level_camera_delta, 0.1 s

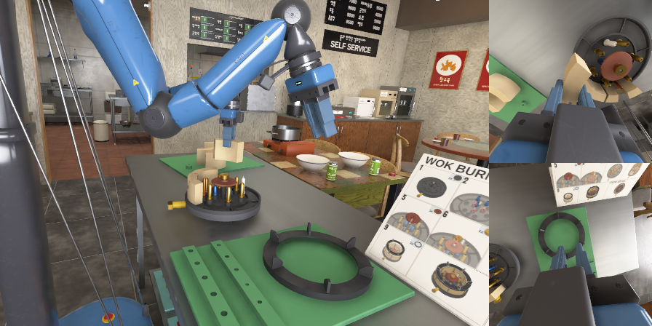R 169 81 581, 40 91 -4, 41 -22 -89, 22. L -43 210 1013, -1 100 0, -26 0 -97, 31. Base. Camera 1226, 2 27 96, 100 -7 0

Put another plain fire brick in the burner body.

R500500500500500500501 L517522478499495499469 B500500500
